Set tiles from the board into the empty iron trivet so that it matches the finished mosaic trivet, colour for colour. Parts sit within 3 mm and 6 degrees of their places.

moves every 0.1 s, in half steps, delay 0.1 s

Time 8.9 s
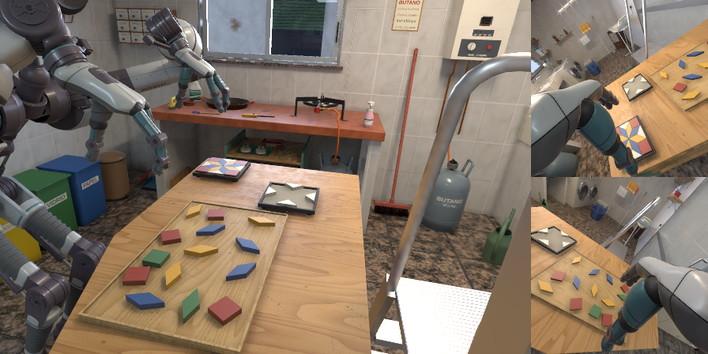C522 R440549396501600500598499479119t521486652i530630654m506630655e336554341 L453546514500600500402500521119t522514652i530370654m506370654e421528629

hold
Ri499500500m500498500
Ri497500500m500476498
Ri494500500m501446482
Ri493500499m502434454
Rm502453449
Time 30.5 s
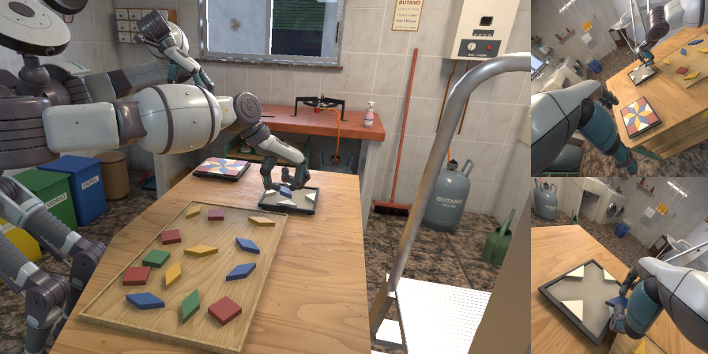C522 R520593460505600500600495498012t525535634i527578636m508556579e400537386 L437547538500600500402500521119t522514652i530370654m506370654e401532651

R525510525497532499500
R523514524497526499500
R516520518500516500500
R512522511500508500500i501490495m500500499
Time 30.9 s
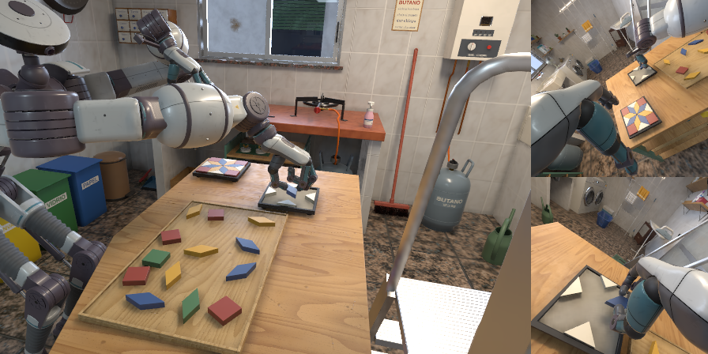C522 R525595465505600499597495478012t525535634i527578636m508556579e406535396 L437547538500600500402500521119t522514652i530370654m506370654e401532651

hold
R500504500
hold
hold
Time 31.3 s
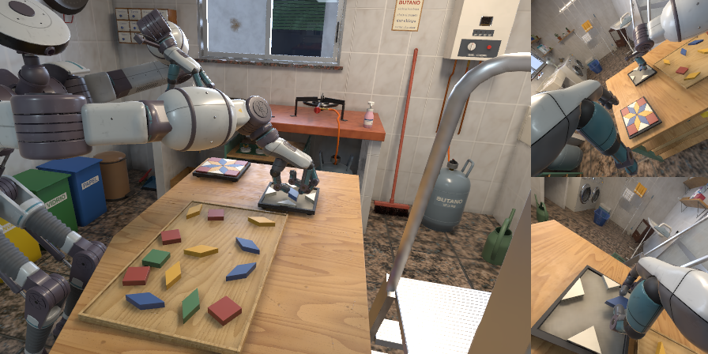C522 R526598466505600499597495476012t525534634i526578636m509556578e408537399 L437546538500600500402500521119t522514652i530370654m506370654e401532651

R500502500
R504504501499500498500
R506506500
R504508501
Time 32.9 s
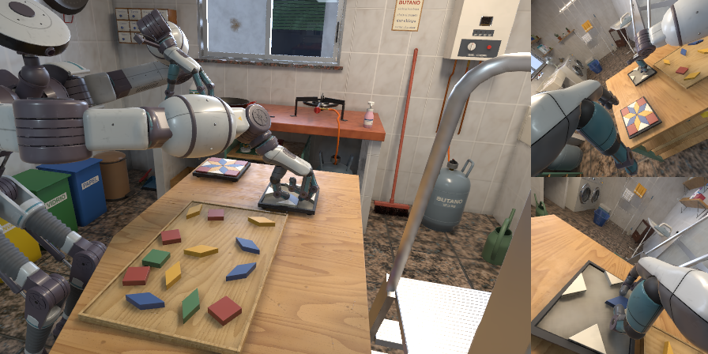C522 R526603465506600498597494476012t525534634i526578636m509556578e408539398 L437546538500600500402500521119t522514652i530370654m506370654e401533651

R500502500
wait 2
Rt499503499i501495498
Rt499500500i500499500
Rt500499500i500501500
hold
Rt500498500i500502500
Rt500498500
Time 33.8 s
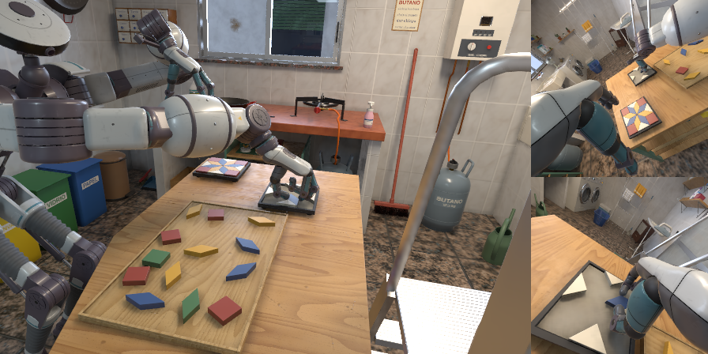C522 R526603465506600498597494476013t525534634i526579636m509556578e408539399 L437546538500600500402500521119t522514652i530370654m506370654e401533651

Rt500497500i499503500
Rt500499500i499504500m500499505
R499490498t500499500i500504500m500499507
R498472494t500498499i500505499m500500507
R488462477500494500500t500499499i500503499m500500508
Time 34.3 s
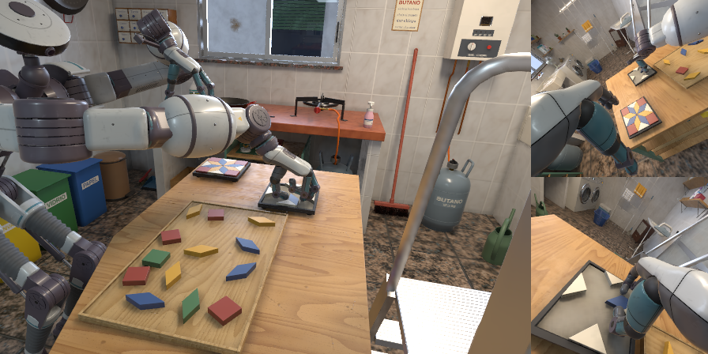C522 R526602465506600498597494476018t525531634i525583636m509555583e408539398 L437546538500600500402500521119t522514652i530370654m506370654e401533651

R473462450500488500500m500500507
R460472423500482500500m500499506e448490418
R453482408503474501500e432494404
R449492403503468501500m500500501e425502403
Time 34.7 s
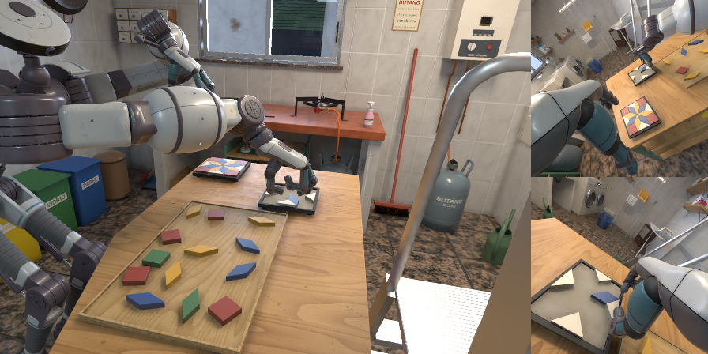C522 R521595456506600498598493483020t524530633i526586635m508554592e401536388 L437546538500600500402500521119t522514652i530370654m506370654e401533651

R448498401501468502500e423514408
R448500401501468502500e421516415
R450502401501466502500e419516422
R451502404501466502500e425520432
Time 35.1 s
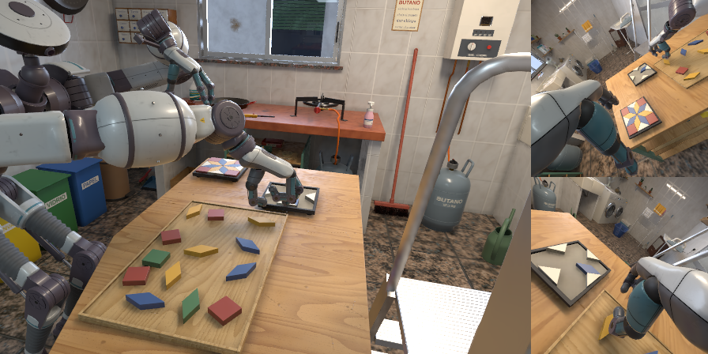C522 R510594436506600500600494506020t524530633i525586635m508554593e385538369 L437547538500600500402500521119t522514652i530370654m506370654e401533651

R453506408501466502500e430524441
R458512419501468502500e441520454
R465516432501474502500
R476520453501480502500
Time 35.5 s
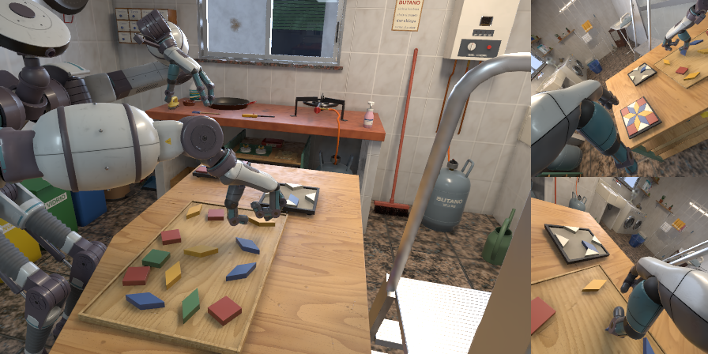C522 R500595417506600500595494530020t524530633i525586635m508554593e370542356 L437546538500600500402500521119t522514652i530370654m506370654e401533651

R485530473
R496522489501496502500
hold
hold
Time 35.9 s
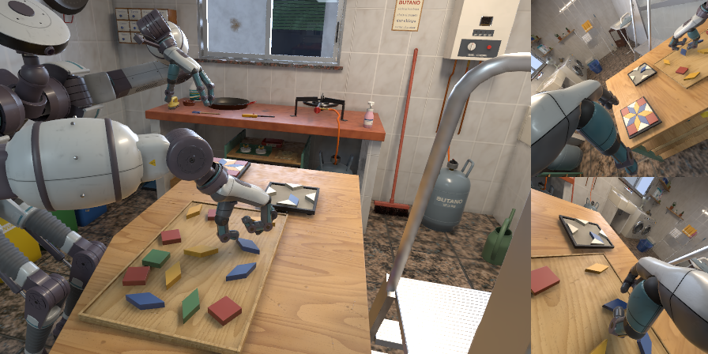C522 R496600410505600501592495539020t524530633i525586635m508554593e365546353 L437547538500600500402500521119t522514652i530370654m506370654e401532651

hold
hold
R500508500
R500516500
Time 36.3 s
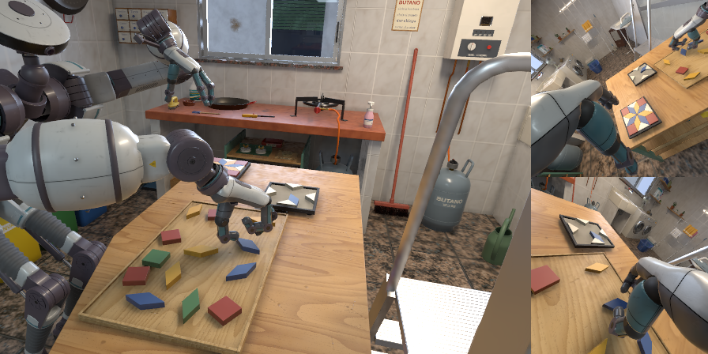C522 R496600410505600501592495539020t524530633i525586635m508554593e365546353 L437546538500600500402500521119t522514652i530370654m506370654e401532651

R500518500
R500514500t500501500i500498500
R500510500i500499500
R500508500t500504499i500496499m500500498
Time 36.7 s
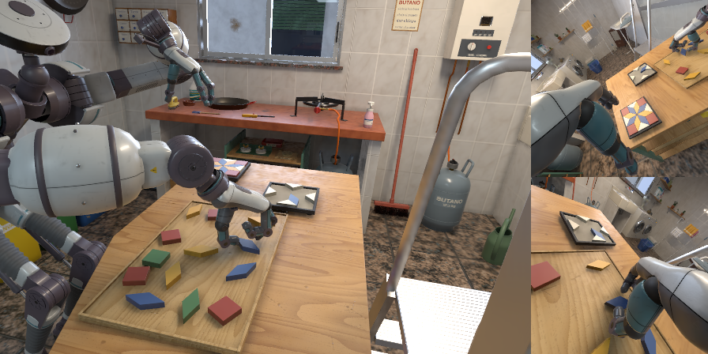C522 R496603410505600501592495539020t524530633i525586635m508554593e365547353 L437546538500600500402500521119t522514652i530370654m506370654e401532651

Rt500500501i500499500m500500501
Rt500503500i501497499m500500499
Rt500500501i500499501m500500501
Rt499504500i500496501
Rt499504500i500496501
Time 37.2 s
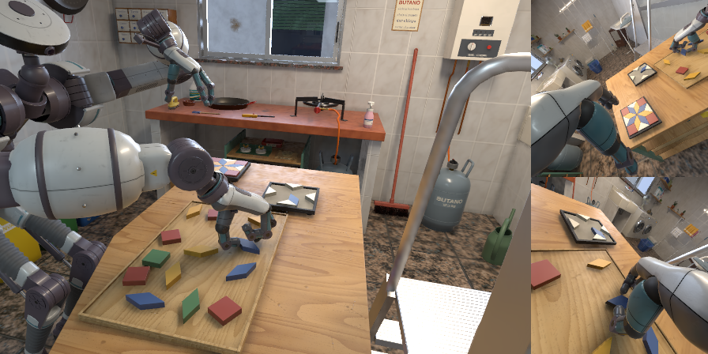C522 R496604410505600501592495539015t525533633i526582634m508554592e365548353 L437546538500600500402500521119t522514652i530370654m506370654e401532651

Rt500504500i501495500
Rt500503500i500496500
Rt500500499i500498499
Rt501503498i501495497m500500497
Rt501506497i502492496m500499496
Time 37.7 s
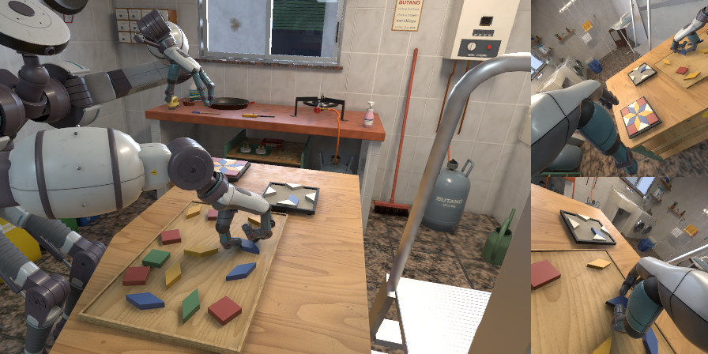C522 R496604410505600501592495539011t524535634i526579636m509554593e365547353 L437546538500600500402500521119t522514652i530370654m506370654e401532651

Rt501507497
Rt501509497i501491496m500500496
Rm500500496
Rm500500496
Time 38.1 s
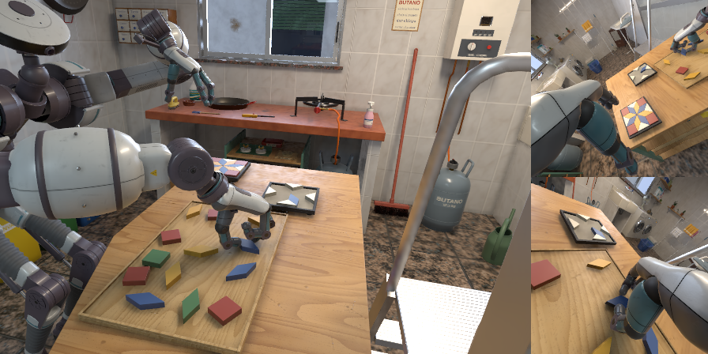C522 R496604410505600501592495539011t524535633i526578635m509554587e365547353 L437546538500600500402500521119t522514652i530370654m506370654e401532651

Rm500500496
R500498500
R500484500m500500496
R501466504
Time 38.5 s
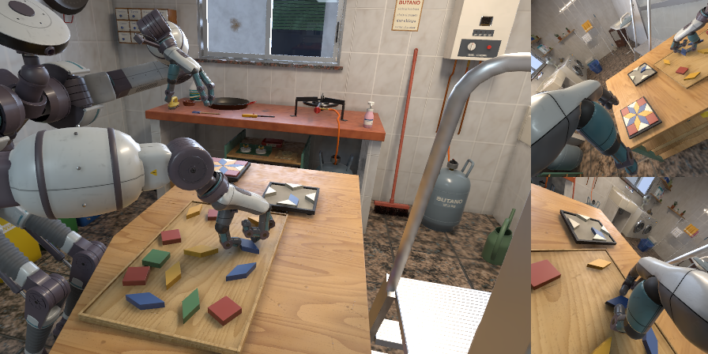C522 R496604410505600501592495539011t524535634i526578635m509554583e365547353 L437546538500600500402500521119t522514652i530370654m506370654e401532651

R505452522502496499500m500501497e513478508
R510450543501490502500e525478517
R517462564501482502500e539484527
R523476575500476500500
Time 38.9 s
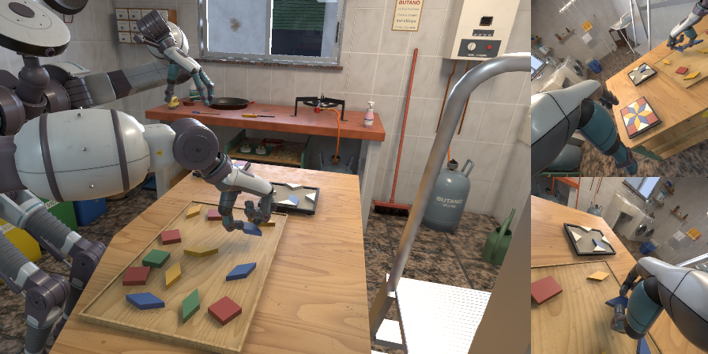C522 R497595414505600502591495542011t524535634i526578635m509555579e368544355 L437546537500600500402500521119t522514652i530370654m506370654e401533651

R522490579500470500500
R523496581500466500500
R523500581500466500500e558510548
R523500581500466500500e557508551
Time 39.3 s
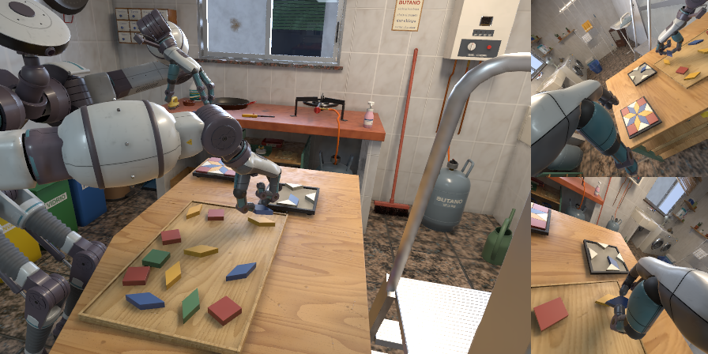C522 R503592433504600503578495563011t524535634i526578635m509555579e379545363 L437546538500600500402500521119t522514652i530370654m506370654e401532651

R523500581502464499500e556512553
R521502582502464499500
R523500581500466500500
R523502581500466500500
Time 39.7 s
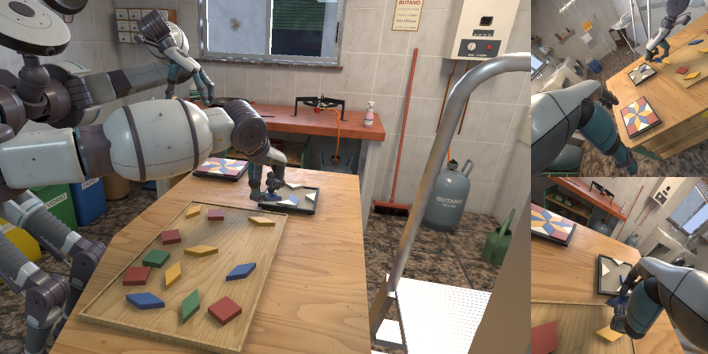C522 R507592450503600504558495581011t524535634i526578635m509555579e391547374 L437546538500600500402500521119t522514652i530370654m506370654e401532651

R523506581500466500500e559510575
R521510577500468500500e555508577
R518516568500472500500e547512571
R514522554500478500500e533516556
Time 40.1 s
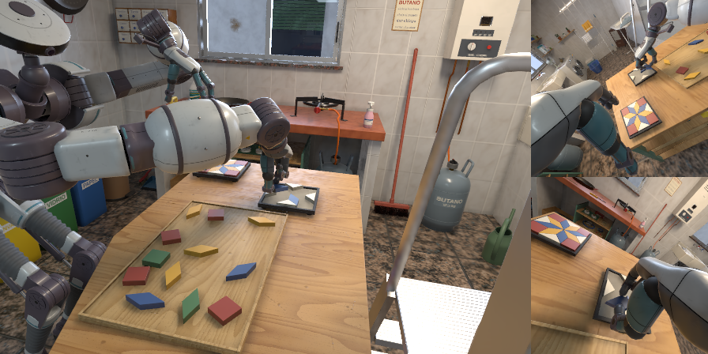C522 R512593465502600505539495592011t524535634i526578635m509555579e403550389 L437546538500600500402500521119t522514652i530370654m506370654e401532651

R509524533499486498500
R504522513499494498500
R501514502500498500500
R498506501
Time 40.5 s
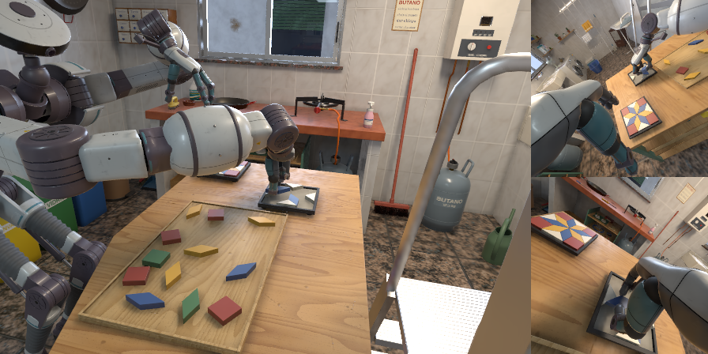C522 R514598473502600505528495596011t524535634i526578635m509555579e408553397 L437546538500600500402500521119t522514652i530370654m506370654e401533651

hold
hold
hold
R502502499500498500500
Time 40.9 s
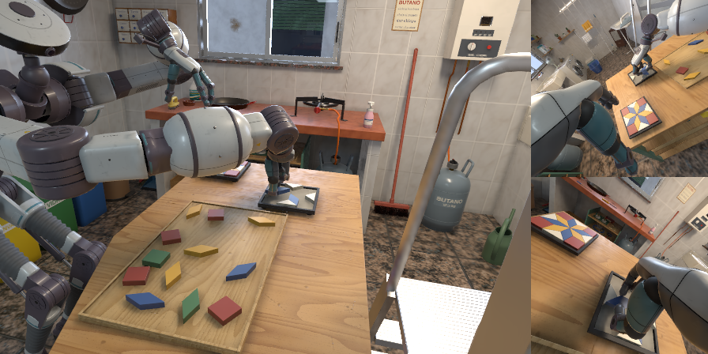C522 R514599473502600505528495596011t524535634i526578635m509555579e408554398 L437546538500600500402500521119t522514652i530370654m506370654e401533651

R503506501
R503508501
R502508499
R500506500
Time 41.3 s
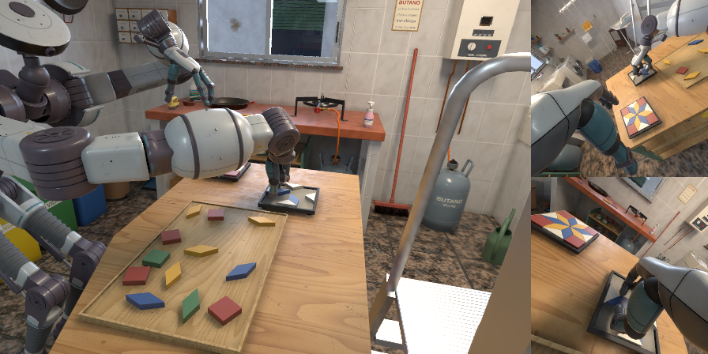C522 R514600473501600505527495596011t524535634i526578635m509555579e409555398 L437546538500600500402500521119t522514652i530370654m506370654e401533651

R499506503
R499506503
R498506501
hold
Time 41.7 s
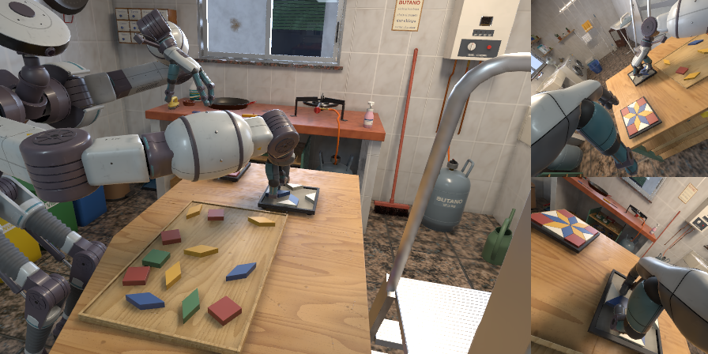C522 R514601474501600505527495596011t524535634i526578635m509555579e409555398 L437546538500600500402500521119t522514652i530370654m506370654e401533651

hold
Rt500507497i501493498m500501500
Rt500502499i500498499m500501500
Rt500499500i500501500m500499500
Rm500499500
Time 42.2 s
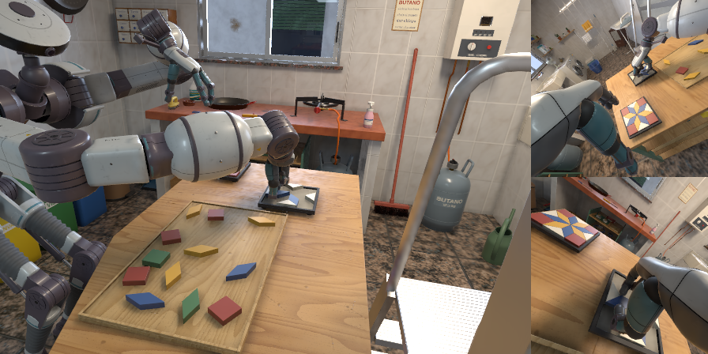C522 R514601474501600505527495596012t524535634i526578636m509556579e409556398 L437546538500600500402500521119t522514652i530370654m506370654e401533651

Rt500498500i500501500
Ri500502500
Rt500498500i499503500
Rt500499500
R500498500i500502500
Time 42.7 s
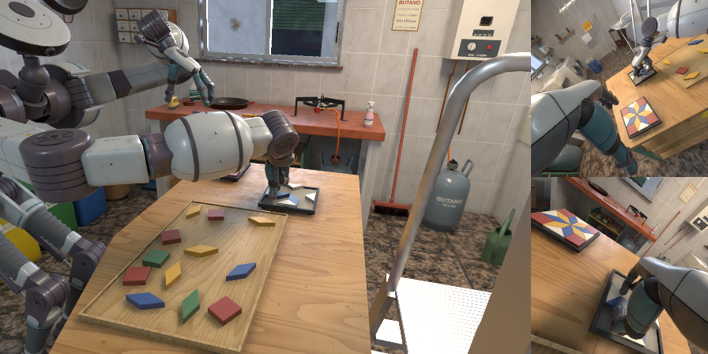C522 R514601474501600505527495596014t524533634i526580635m509555579e409556398 L437546538500600500402500521119t522514652i530370654m506370654e401533651

R500484494500502500500t500497500i499505500m500500503
R497470484500506500500t500498500m500500507
R494468468500514500500m500498509e477476463
R489476455500522500500m500499509
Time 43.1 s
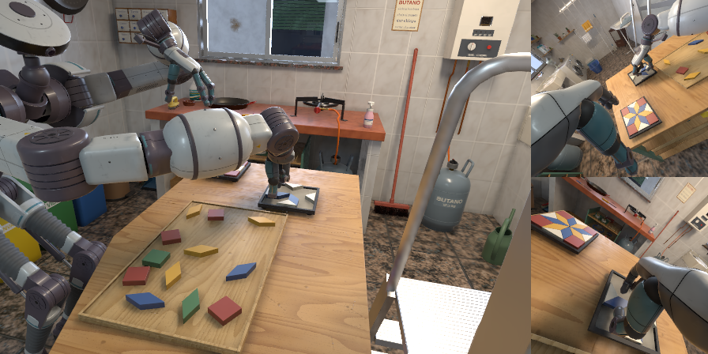C522 R514598472502600505529495595019t524530633i525585635m509554582e408554397 L438547538500600500402500521119t522514652i530370654m506370654e401533651

R488484445500530500500m500500506
R487490443502534499500m500501504
R487494443502536499500m500501502
R488496445500536500500e459478446
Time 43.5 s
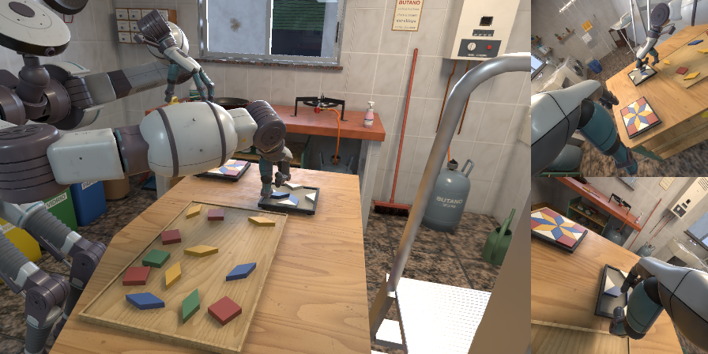C522 R511594461503600504548495587020t524530634i525586636m509554592e400550385 L437546538500600500402500521119t522514652i530370654m506370654e401533651

R488498445500536500500e455472447
R488498445500536500500
R487500443500536500500
R489498442500536500500
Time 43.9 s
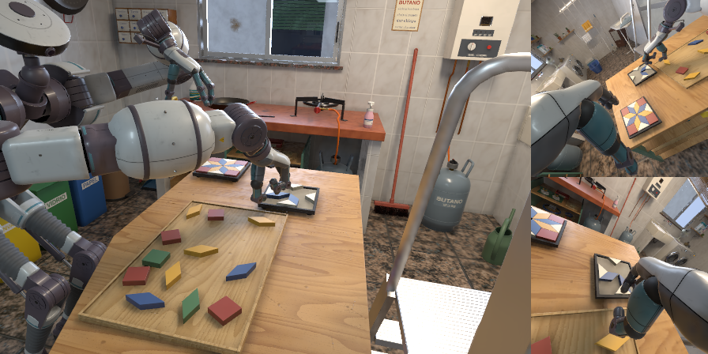C522 R509594449503600503570495571020t524530634i525586636m509554593e391546374 L437547538500600500402500521119t522514652i530370654m506370654e401533651

R487500443500536500500
R488500445499536498500e461474466
R488500445499536498500
R488498445500536500500
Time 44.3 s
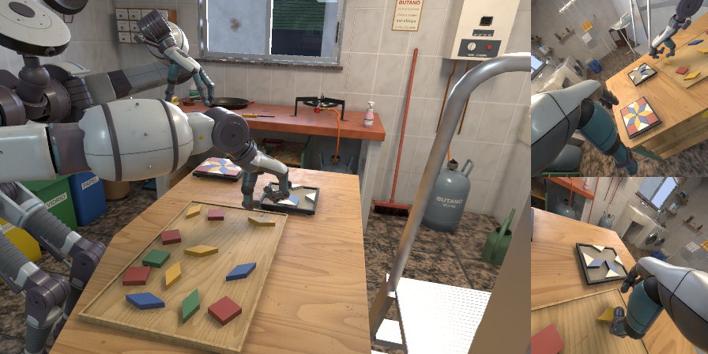C522 R506594437505600503586495550020t524530634i525586636m509554593e383542366 L437546538500600500402500521119t522514652i530370654m506370654e401533651

R487500443500536500500
R487500443498536501500e470480478
R489500442498536501500
R490498444500536500500
